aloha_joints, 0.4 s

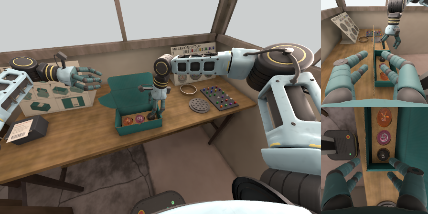R joints 112 33 -114 93 115 -68 53, 503 -90 953, 1 21 -98, 100 -1 1, 62, tips 19 -39 131, 19 39 131, -19 39 131, -19 -38 131. L joints 83 35 -67 48 142 -85 12, 611 143 1084, -1 -94 -34, -100 1 -1, 29, tips 18 23 131, 19 -22 131, -19 -23 131, -19 23 131. Torso joints 651. Base. Camera 132 -20 1351, 66 -18 -73, -26 -97 0
[1.447, 0.619, -1.177, 0.834, 2.471, -1.477, 0.202, 0.26, 0.018, 0.023, 0.131, 0.019, -0.022, 0.131, -0.019, -0.023, 0.131, -0.019, 0.023, 0.131, 1.962, 0.579, -1.984, 1.624, 2.010, -1.194, 0.918, 0.55, 0.019, -0.039, 0.131, 0.019, 0.039, 0.131, -0.019, 0.039, 0.131, -0.019, -0.038, 0.131, 0.651, 0.000, 0.000, 0.000]

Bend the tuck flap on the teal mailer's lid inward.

[1.448, 0.618, -1.177, 0.833, 2.470, -1.475, 0.202, 0.26, 0.018, 0.023, 0.132, 0.019, -0.023, 0.131, -0.019, -0.023, 0.131, -0.019, 0.023, 0.131, 1.893, 0.983, -1.886, 1.730, 2.181, -1.143, 0.609, 0.55, 0.019, -0.039, 0.131, 0.019, 0.040, 0.131, -0.019, 0.040, 0.131, -0.019, -0.039, 0.131, 0.651, 0.000, 0.000, 0.000]
